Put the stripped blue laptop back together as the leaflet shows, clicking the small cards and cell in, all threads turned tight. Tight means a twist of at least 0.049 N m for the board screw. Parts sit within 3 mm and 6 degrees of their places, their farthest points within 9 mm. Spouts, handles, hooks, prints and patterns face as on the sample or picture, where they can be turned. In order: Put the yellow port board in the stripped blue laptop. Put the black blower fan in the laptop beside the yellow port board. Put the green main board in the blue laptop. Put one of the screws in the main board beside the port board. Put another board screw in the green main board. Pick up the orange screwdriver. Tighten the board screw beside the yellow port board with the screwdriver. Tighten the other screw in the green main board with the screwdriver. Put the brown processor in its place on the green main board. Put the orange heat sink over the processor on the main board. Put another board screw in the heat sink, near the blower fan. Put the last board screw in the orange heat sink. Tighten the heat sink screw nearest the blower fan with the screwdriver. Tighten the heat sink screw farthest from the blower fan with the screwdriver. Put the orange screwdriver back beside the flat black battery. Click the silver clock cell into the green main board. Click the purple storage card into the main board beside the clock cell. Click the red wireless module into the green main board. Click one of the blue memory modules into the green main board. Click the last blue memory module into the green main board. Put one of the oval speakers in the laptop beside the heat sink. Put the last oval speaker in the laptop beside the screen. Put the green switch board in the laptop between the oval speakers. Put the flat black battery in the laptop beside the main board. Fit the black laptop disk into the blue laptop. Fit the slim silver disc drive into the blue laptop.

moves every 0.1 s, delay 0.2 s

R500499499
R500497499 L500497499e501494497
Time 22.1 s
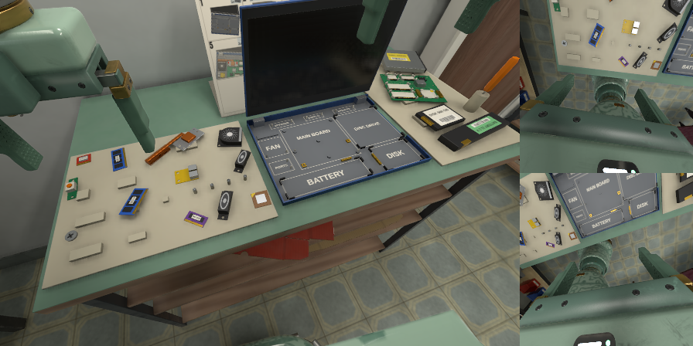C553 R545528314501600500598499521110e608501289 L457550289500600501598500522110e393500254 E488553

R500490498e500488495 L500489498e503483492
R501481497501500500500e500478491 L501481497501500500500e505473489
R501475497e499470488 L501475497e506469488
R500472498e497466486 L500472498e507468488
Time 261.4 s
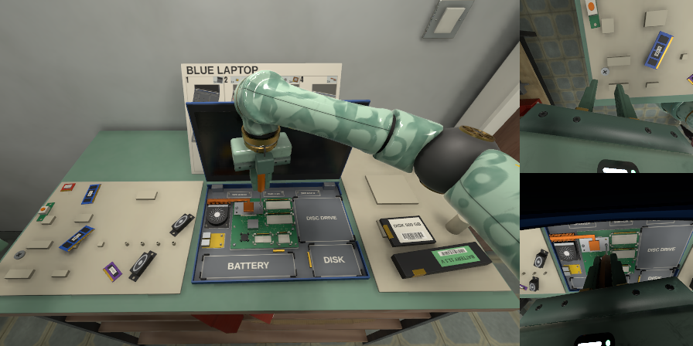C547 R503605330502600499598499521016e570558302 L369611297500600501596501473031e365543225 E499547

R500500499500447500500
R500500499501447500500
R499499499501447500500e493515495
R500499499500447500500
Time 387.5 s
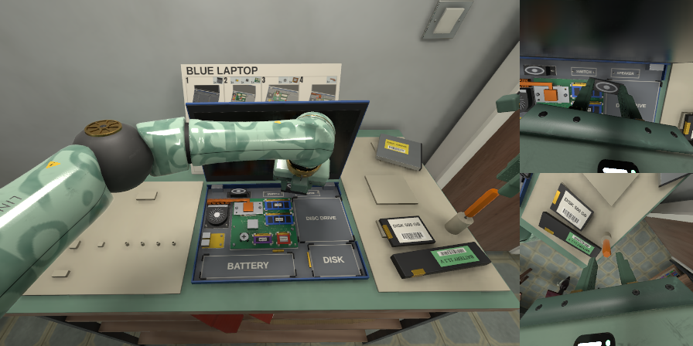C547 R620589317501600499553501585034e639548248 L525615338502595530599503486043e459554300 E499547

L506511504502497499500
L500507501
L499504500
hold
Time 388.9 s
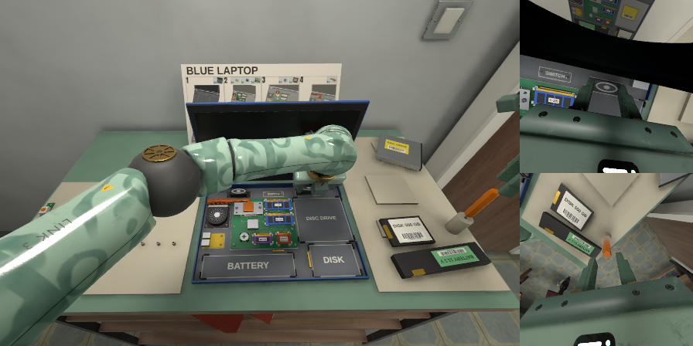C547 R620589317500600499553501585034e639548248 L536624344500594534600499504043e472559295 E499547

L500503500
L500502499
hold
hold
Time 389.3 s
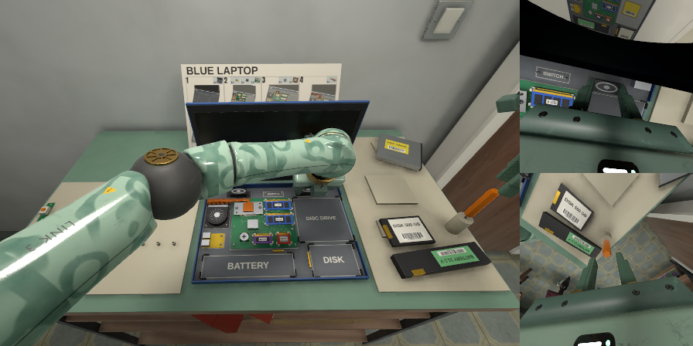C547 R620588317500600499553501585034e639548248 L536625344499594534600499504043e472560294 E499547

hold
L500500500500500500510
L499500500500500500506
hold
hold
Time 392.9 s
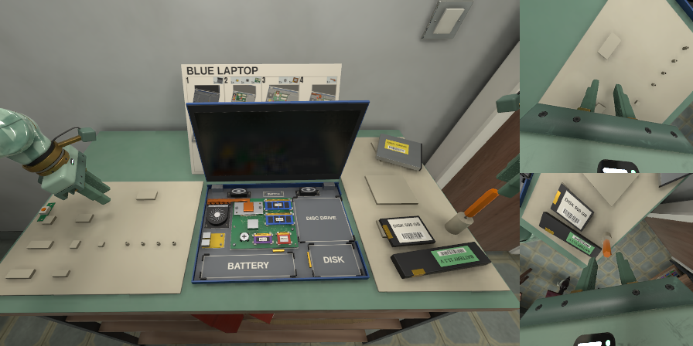C547 R620589317500600499553501585034e639548248 L405614330528595511541498409028e372552256 E499547

L439502496502516498500
L442506496502513499500
L448510497502509500500
L463513497501504500500
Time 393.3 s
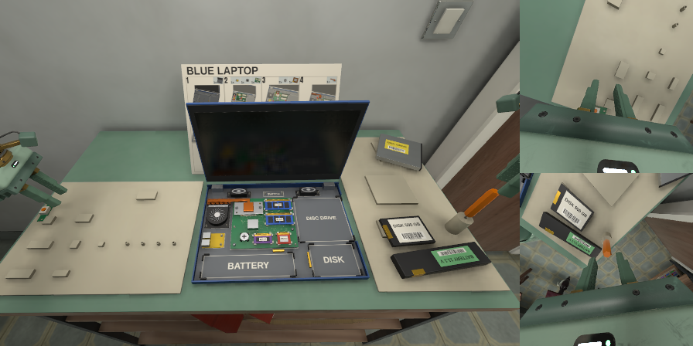C547 R620588317500600499553501585034e639548248 L378614328534594506517500401028e372552254 E499547

L477513498
L490510499
L498507500e501499503
hold
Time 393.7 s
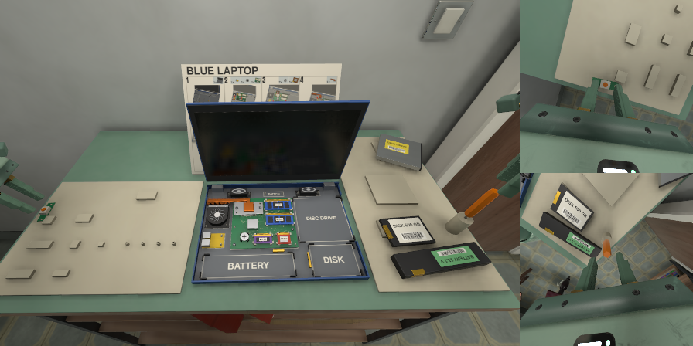C547 R620589317500600499553501585034e639548248 L364620327535594505512501401028e375555259 E499547

hold
hold
hold
hold
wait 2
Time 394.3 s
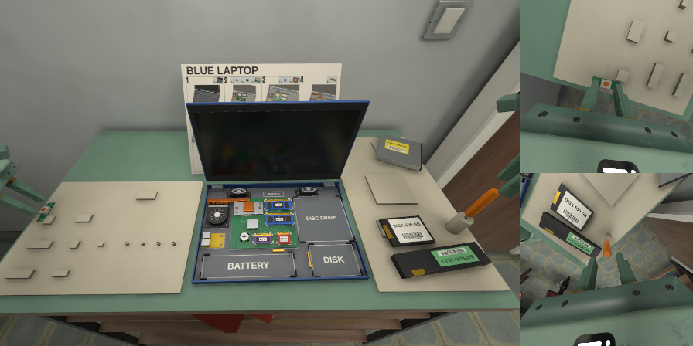C547 R620588317500600499553501585034e639548248 L364621327534594505512501401028e375555260 E499547

L502500500500500500504
L503500500
hold
hold
hold
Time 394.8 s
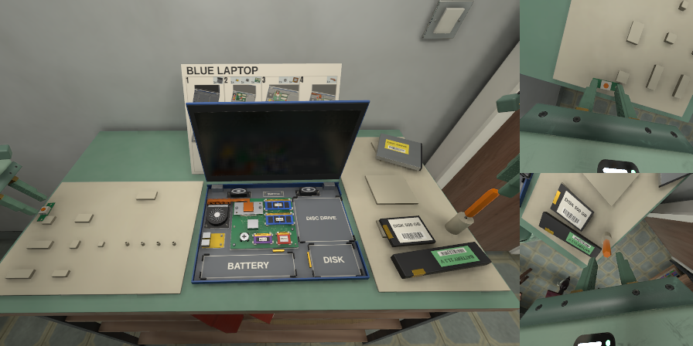C547 R620588317500600499553501585034e639548248 L365621327534594505512501401032e375555260 E499547

L500502499
L500504499
L500506500
L500507500
L500506500
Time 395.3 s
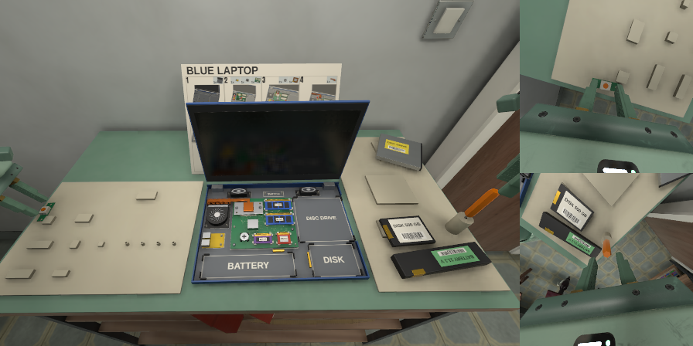C547 R620588317500600499553501585034e639548248 L365622327534594505512501401032e375555260 E499547

L500504499
hold
L500500500499500501500
hold
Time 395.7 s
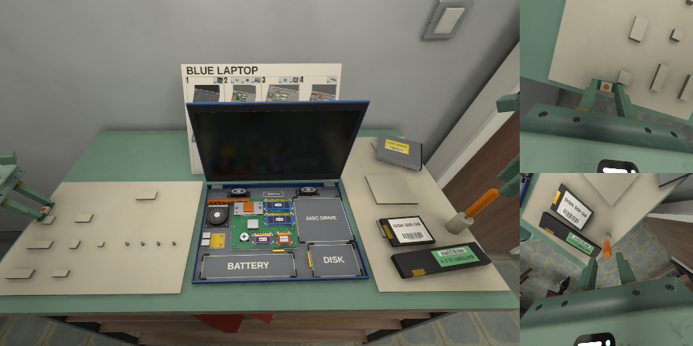C547 R620588317500600499553501585034e639548248 L365625327534594505512501401032e376557260 E499547

L500499500500500500468
hold
hold
hold
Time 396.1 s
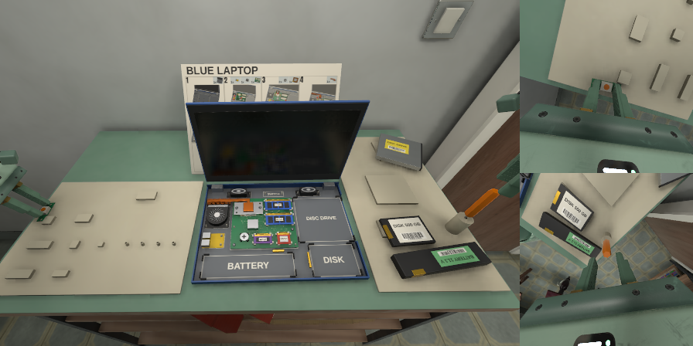C547 R620588317500600499553501585034e639548248 L364625327533594504512500401019e376557261 E499547

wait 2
L500498499
L500495499
L501490500
L505485500
L515482501
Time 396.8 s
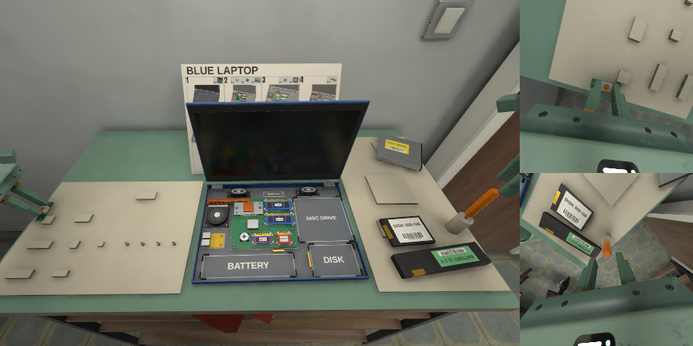C547 R620588317500600499553501585034e639548248 L364624327533594504512500401019e376556260 E499547

L528482502500499500500
L542484503499494501500
L552488503498489502500
L558494503498485502500
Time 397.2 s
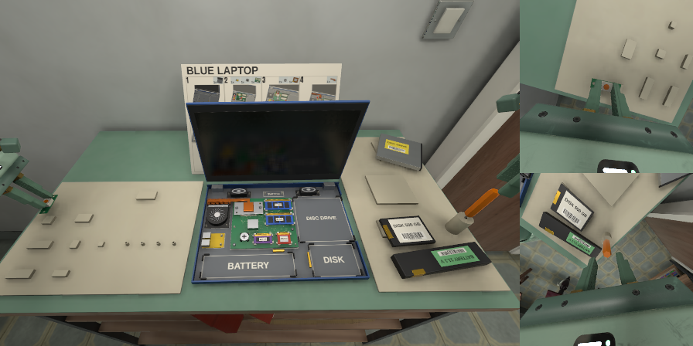C547 R620588317500600499553501585034e639548248 L373616328532594505514501401019e373553257 E499547

L559498503498482502500
L561499503499480502500
L561500502499480502500e504498510
L560500502499480502500
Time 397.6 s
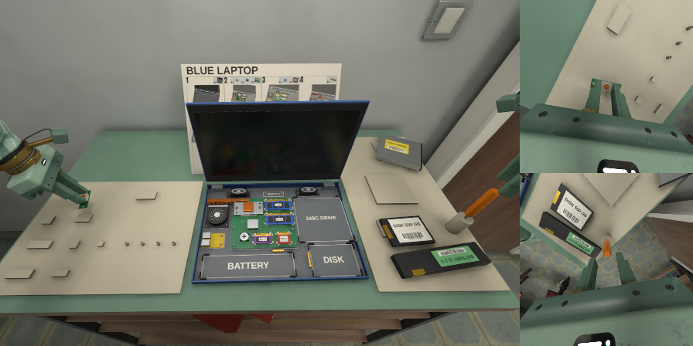C547 R620588317501600499553501585034e639548248 L398614330527596510537499407019e371551254 E499547

L560499503499479502500
L560499503500479501500
L559500502501479501500
L559500502501479500500
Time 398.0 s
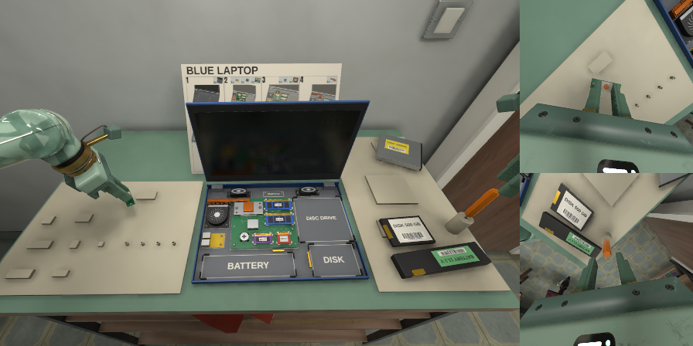C547 R620588317501600499553501585034e639548248 L424614331520597516563500423019e374551260 E499547

L559499502501479500500
L560499502501479500500
L559499503502479500500
L559499503502479499500e544498537
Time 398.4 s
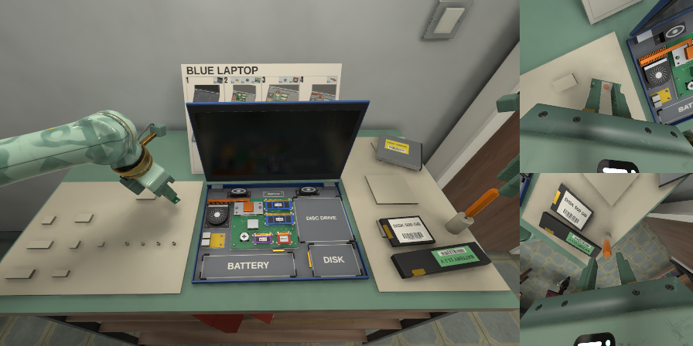C547 R620588317501600499553501585034e639548248 L450614332513597522584501446019e384553274 E499547

L560500502503479499500
L559500502503480499500
L559499503503480498500
L558500505503481498500
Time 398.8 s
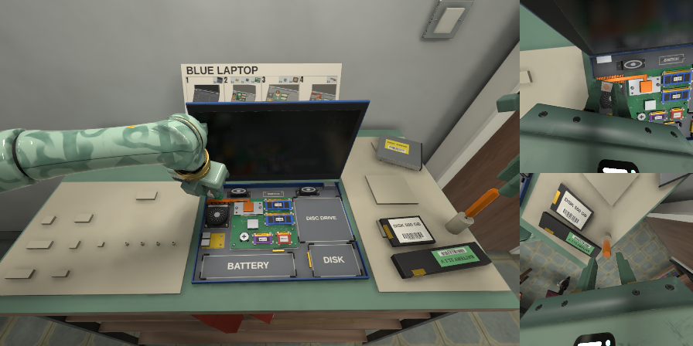C547 R620588317501600499553501585034e639548248 L476614334506596529597502474019e403553290 E499547

L556503507504484498500
L550508513503489498500
L542511517502494499500
L528513515501497499500
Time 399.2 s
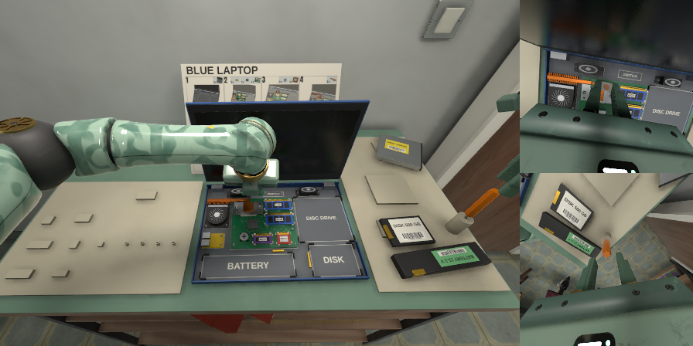C547 R620588317501600499553501585034e639548248 L501615337500594533600501499019e429553300 E499547

L516513511
L506509506
L501506502
L499503500
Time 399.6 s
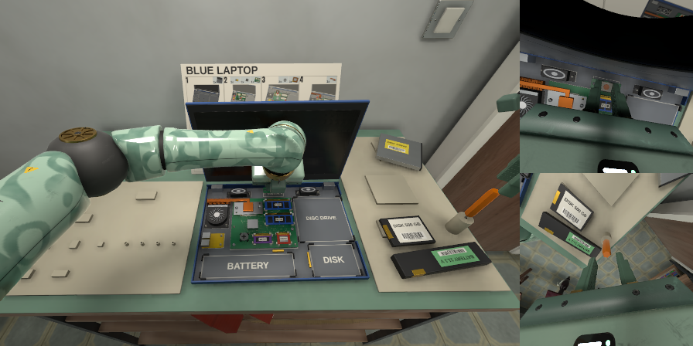C547 R620588317500600499553501585034e639548248 L512620343499594534600500504019e445557301 E499547

hold
hold
hold
hold
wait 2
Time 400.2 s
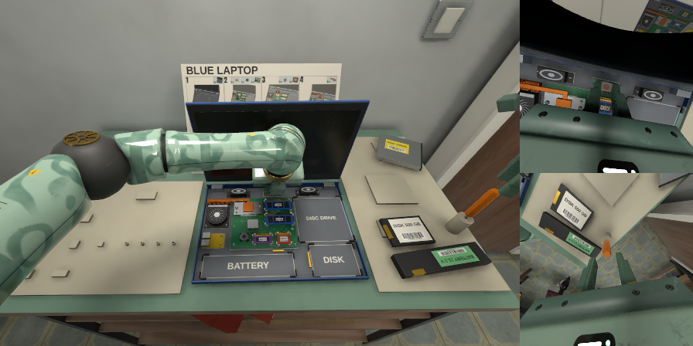C547 R620588317500600499553501585034e639548248 L512622343499594534600500504019e446558300 E499547

hold
L499500500
hold
L499502499
L499503499
L500504500
L500504500
L500504499
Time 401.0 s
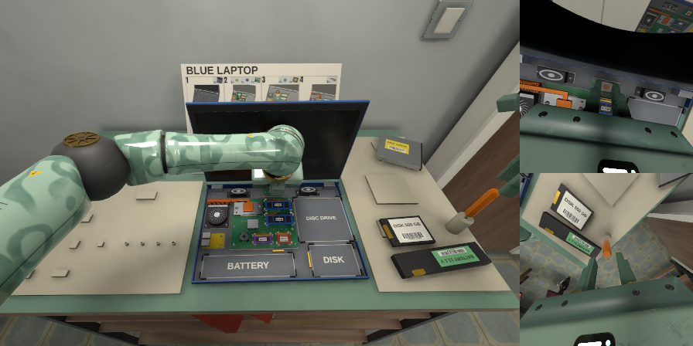C547 R620588317500600499553501585034e639548248 L512623343499594534600500504019e445559300 E499547

L500504499
L500503499
L500502500
hold
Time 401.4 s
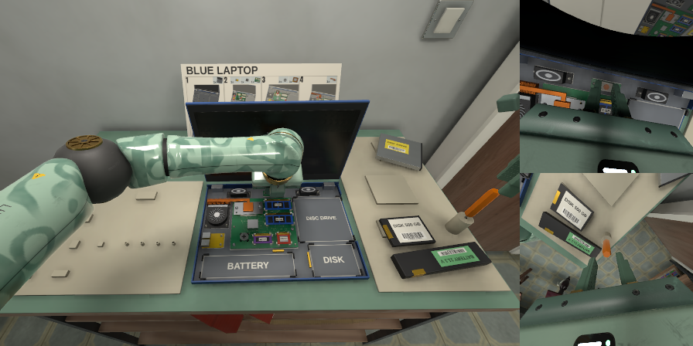C547 R620588317500600499553501585034e639548248 L512625343499594534600500504019e446560300 E499547

hold
hold
L499500500500500500510
L499500500500500500505
L500499499
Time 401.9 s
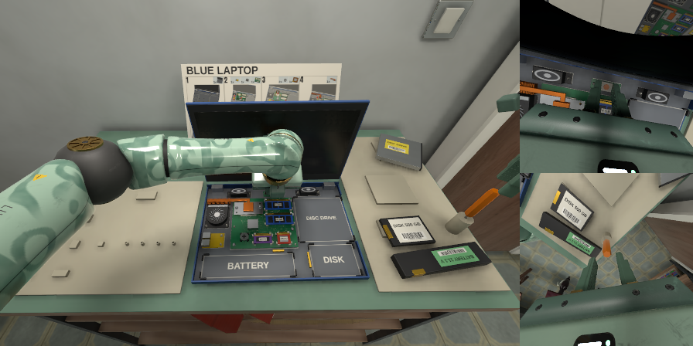C547 R620588317500600499553501585034e639548248 L512625343499594534600499504019e446560300 E499547

hold
hold
hold
hold
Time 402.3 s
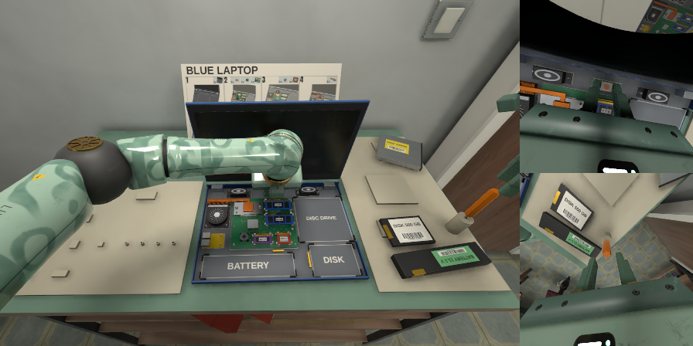C547 R620588317500600499553501585034e639548248 L512625343499594534600499504024e445560300 E499547

hold
R499501490500500500526 L500497500
R498504479 L499494500
R498507464 L498488499500501500500
R497510451 L496482497500502501500
R497512442 L490473494499506502500
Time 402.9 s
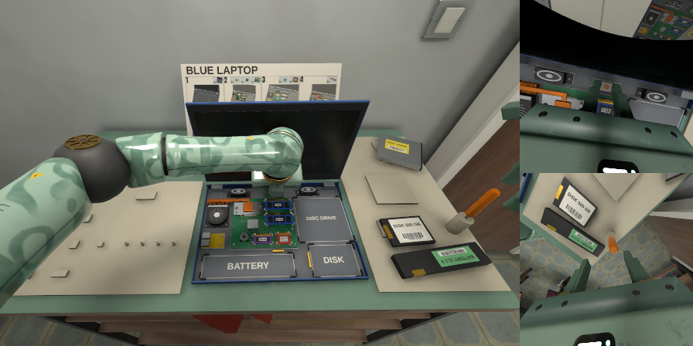C547 R619590311500600499553501585060e640546244 L512623343499594534600499503024e445559300 E499547

R496512440 L483466490499511504500
R496512442500502501500 L474466486498519507500
R496512447500507501500e487471453 L467469483496526509476
R496510460499517500500e489482467 L464479481495534511500
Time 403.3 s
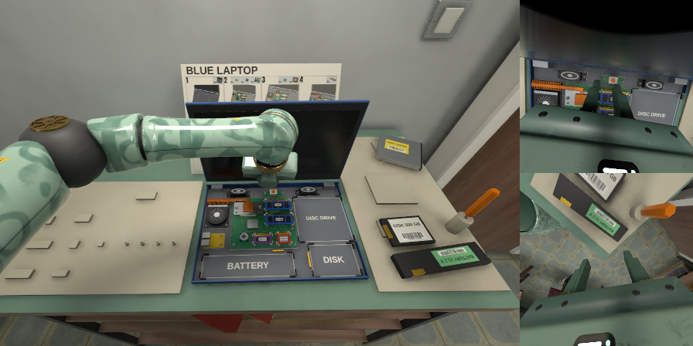C547 R619595287501600500554500584060e641530221 L506611340500594534599504490024e439553301 E499547

R496510475499528500500e493488482 L462490479495540513500
R497510488500537501500e495491496 L461498479494543513500
R497508496500543501500e499493502 L461500480494545512500
R497508499500546500500e500495507 L460500479494546512500
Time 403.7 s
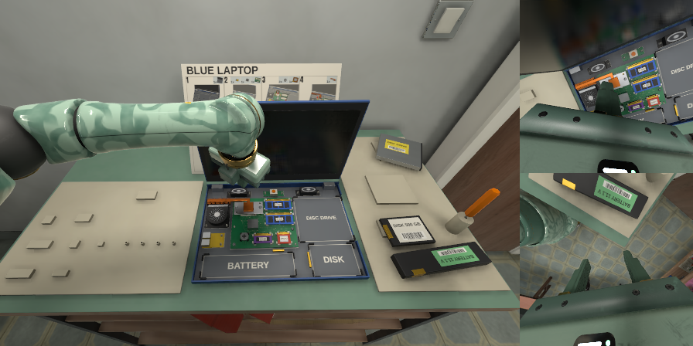C547 R617600272500600500577500563060e637520206 L491603332500596528579517442000e423547300 E499547

R496508500500546500500e501496507 L461500478494546511500
R496508500500546500500e501497506 L461501479494546510500
R497508500500546500500e501497506 L461500479494546509500
R496508499500546500500e501498506 L461501478494546508500
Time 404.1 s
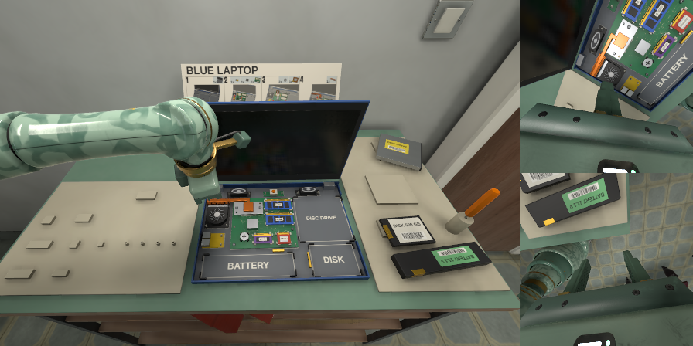C547 R616604271500600499600500500060e636518208 L474603322500598520521520404000e407549293 E499547

R496508500501547500500e501498506 L461500479494547507500
R496508500501546500500e501498506 L461501479494547506500
R497508500500546500500e502501507 L460501479495547505500
R496508503500543500500 L461501479495546504500
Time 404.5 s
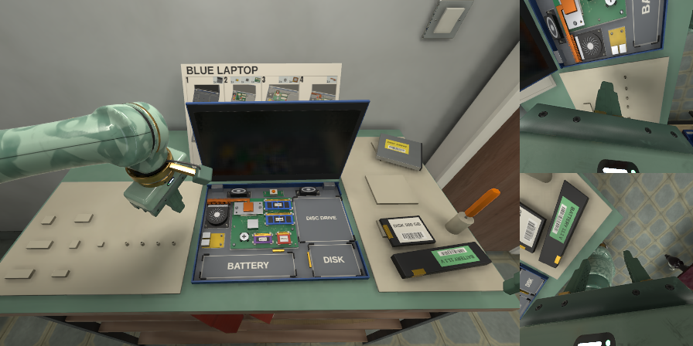C547 R615607271500600500576500436060e637517211 L458603314500599512453511413000e392552282 E499547

R496509509500539500500 L461501478495545503500
R494511523500528500500 L460503478495542502500
R493512537500518500500 L460505478495537502500
R492513546501509500500 L468505483497527501500
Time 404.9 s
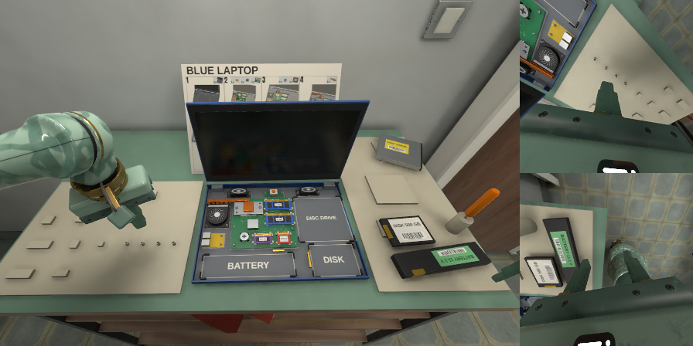C547 R613612274500600499526499403060e638518216 L441604304501600505408503461000e379553268 E499547

R491513547 L479504488498517501500
R493513537 L489503494499508501500
R496513523500499500500
R499509511
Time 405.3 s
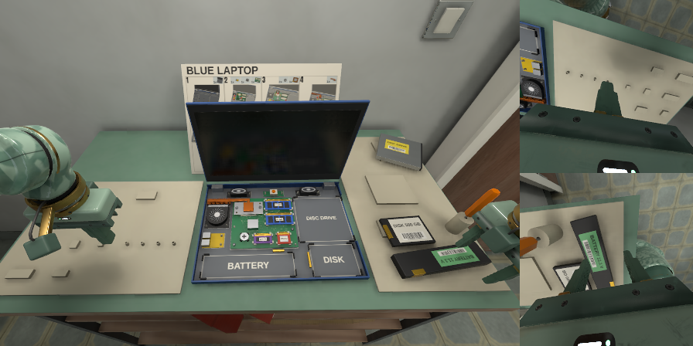C547 R609617293499600499514499401060e642537231 L429606297500600501400500496000e371552254 E499547

R500505503 L500499499
R500502499
hold
hold
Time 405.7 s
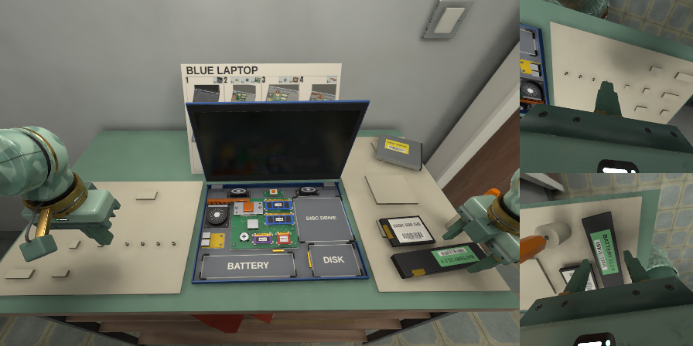C547 R608621297500600499515499401060e642545236 L428606297500600501400500496000e371552253 E499547

R500502500
R500504500
R501506500
R501507501
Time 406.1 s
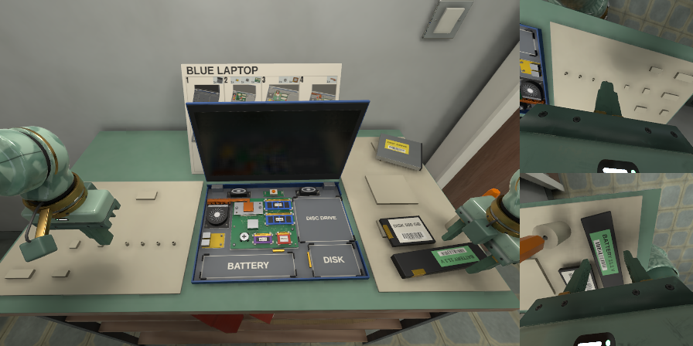C547 R608622297500600499515499401060e642546236 L428606297500600501400500496000e371552253 E499547

R500508500
R500508500
R500505500
R500503499
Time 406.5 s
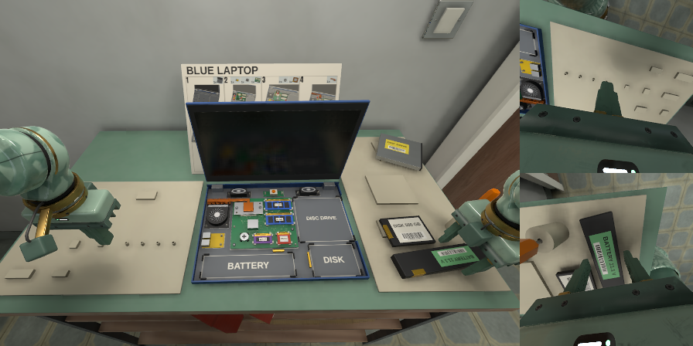C547 R608625297500600499515499401060e641547236 L428606297500600501400500496000e371552253 E499547

hold
hold
hold
R500500500501500500460
R500500500501500500460
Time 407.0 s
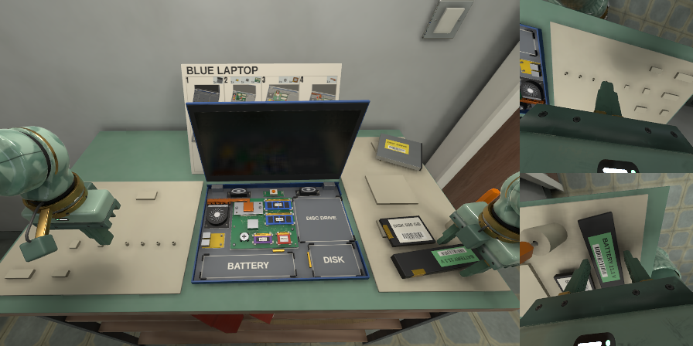C547 R608627297500600499515499401060e641548237 L428606297500600501400500496000e371552253 E499547

R500499500500500500460
R500499500500500500490
R500499500500500500490
R500499500500500500490
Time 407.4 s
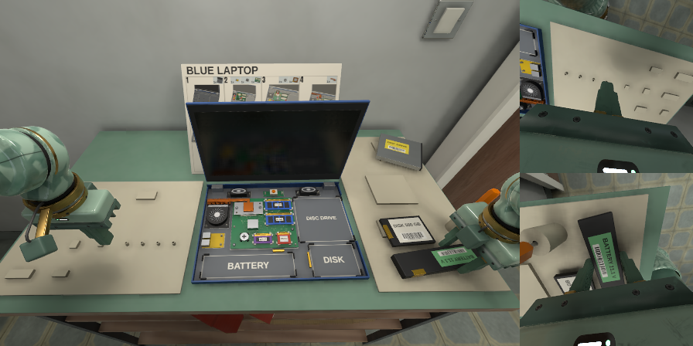C547 R608627297500600499515499401048e641548237 L428606297500600501400500496000e371552253 E499547

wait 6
R499499500
hold
hold
hold
R500497499
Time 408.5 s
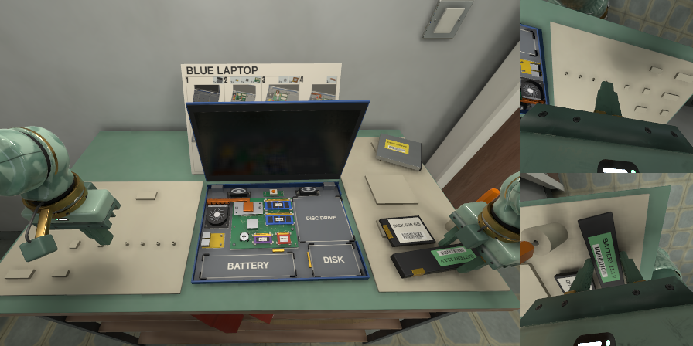C547 R608627298500600500515500401048e641548237 L428606297500600501400500496000e371552253 E499547

R500494499
R498489500
R495485500500498500500
R484481499500492500500
R472479498500486500500
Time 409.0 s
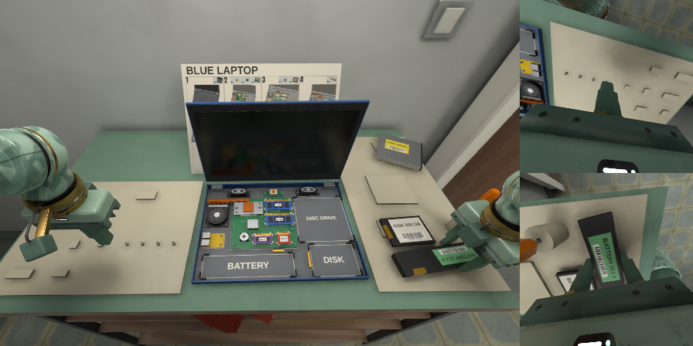C547 R608625298500600500515500401048e641547236 L428606297500600501400500496000e371552253 E499547

R459483498500476500500
R448488498500467500500e491527527
R444494499499461500500e487533534
R444497499499457501500e481534538
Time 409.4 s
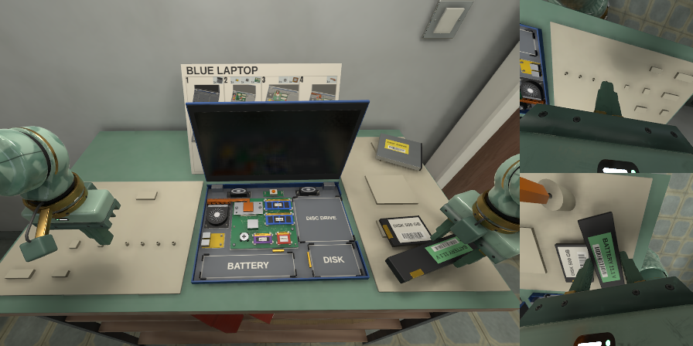C547 R596617297500600500537500407048e640551240 L428606297500600501400500496000e371552253 E499547

R444499498499455501500
R444499498500456501500
R444499498500457501500
R444499497500456501500
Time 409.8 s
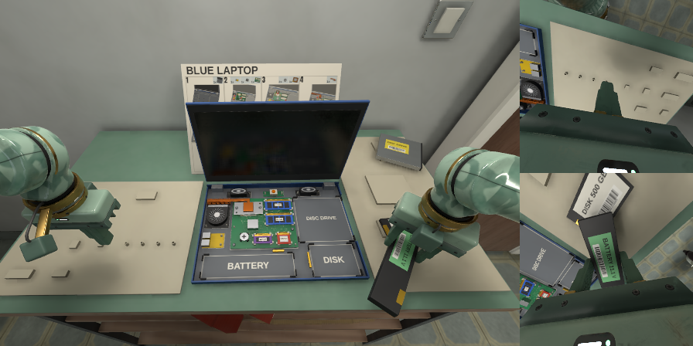C547 R575615297500600499580499441048e632565256 L428606297500600501400500496000e371552253 E499547

R444499498500456501500e456521540
R444499498500456500500e452519538
R444499497500456500500e449516534
R444498497500456501500e448509531
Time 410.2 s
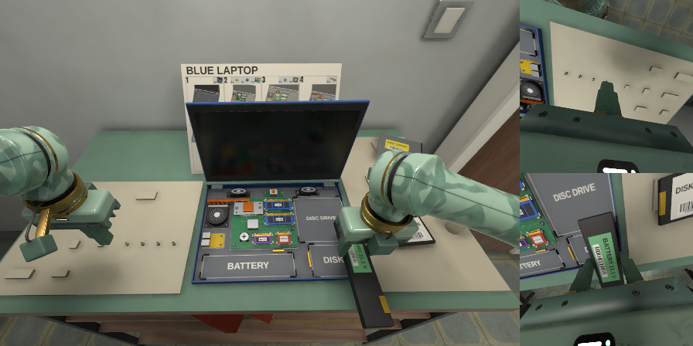C547 R547615296500600500599500513048e616575274 L428606297500600501400500496000e371552253 E499547

R444498498500456501500e447503528
R444499498500456501500e447499524
R443500498500457501500e446499519
R444501498500459501500e446500513
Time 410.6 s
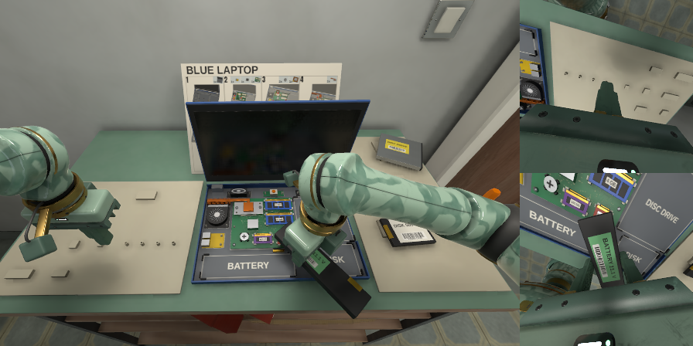C547 R523614295501600501569499572048e593580288 L428606297500600501400500496000e371552253 E499547

R448505497500465500500
R454510497500472501500e455507500
R467513498500482501500
R481513500500491501500
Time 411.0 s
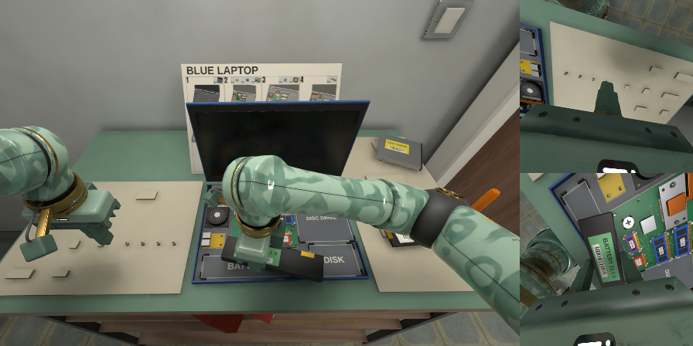C547 R499616294501600501514499599048e569580294 L428606297500600501400500496000e371552253 E499547

R492510500
R498506500
R501503500500501500500
R501500500
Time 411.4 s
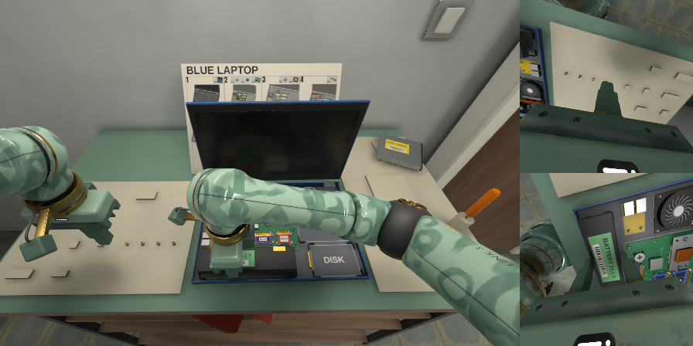C547 R489621293500600500495500600048e560585291 L428606297500600501400500496000e371552253 E499547

R501499499500500499500
hold
R500499500
hold
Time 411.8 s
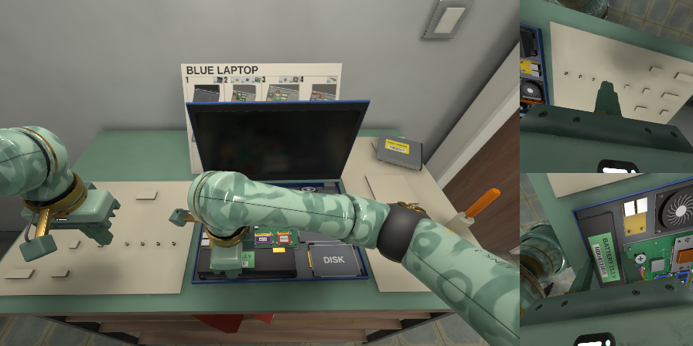C547 R489622293500600500496500600048e560585291 L428606297500600501400500496000e371552253 E499547

hold
hold
R501500499
R502501500
R502502500
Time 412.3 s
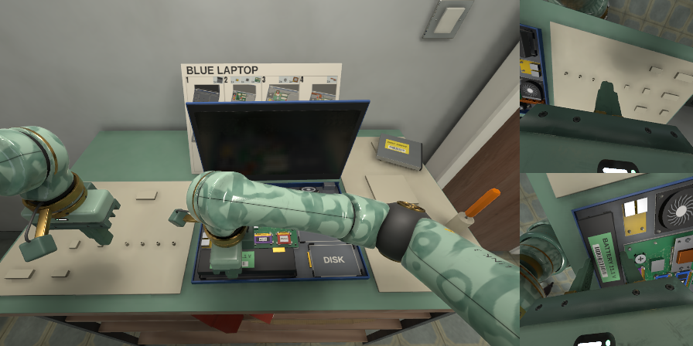C547 R489622293501600500496500600048e560585291 L428606297500600501400500496000e371552253 E499547

R501503500
R500505499
R500505499
R500504499
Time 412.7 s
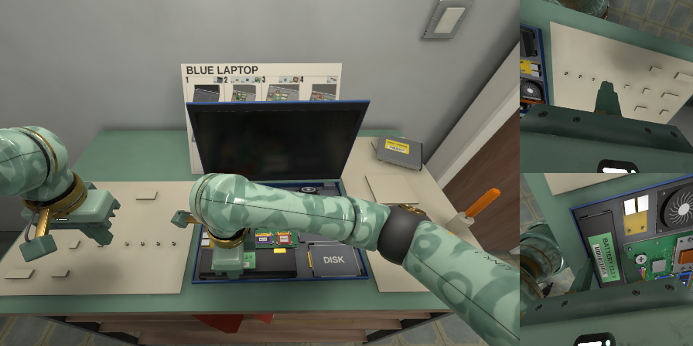C547 R489624293501600500496500600048e560586290 L428606297500600501400500496000e371552253 E499547

R500502500
R500501500
hold
hold
